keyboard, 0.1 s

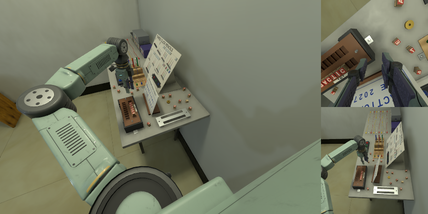R -194 451 553, 1 100 0, 23 0 97, 30. Base. Camera 1345, 0 75 66, 100 0 0

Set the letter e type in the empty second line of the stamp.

> a3 f4 w14 q9
